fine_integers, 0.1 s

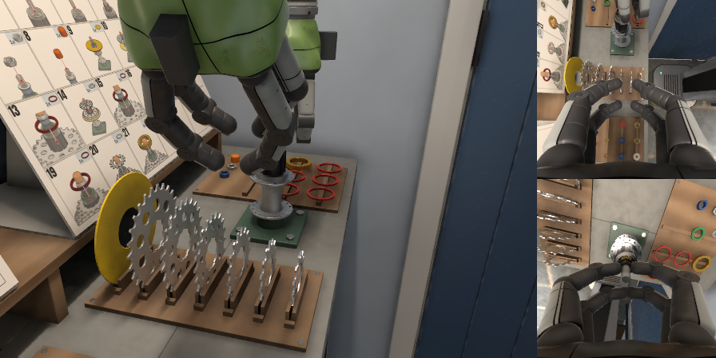R 499 -77 119, 0 0 -100, 24 -97 0, 10, tips 18 -13 130, 18 13 130, -18 6 127, -18 -5 127. L 497 129 190, 0 -53 -85, -100 0 0, 12, tips 18 14 147, 18 -14 146, -18 -14 146, -18 14 146. Base. Camera 397 435 300, 22 -89 -41, -97 -24 2
49876,-7654,11881,-31167,-3862,27,982,1841,-1303,12977,1842,1280,13034,-1842,632,12709,-1842,-531,12665,49741,12906,18966,19068,-19008,5532,1233,1842,1428,14652,1842,-1405,14631,-1842,-1408,14632,-1842,1405,14631,0,0,0

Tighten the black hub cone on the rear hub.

49893,-7631,12001,-31168,-3870,17,0,1841,-898,12784,1842,484,12651,-1842,506,12738,-1842,-459,12745,49748,12911,18964,19069,-19007,5533,1233,1842,1416,14648,1842,-1424,14639,-1842,-1425,14640,-1842,1424,14639,3,16,2
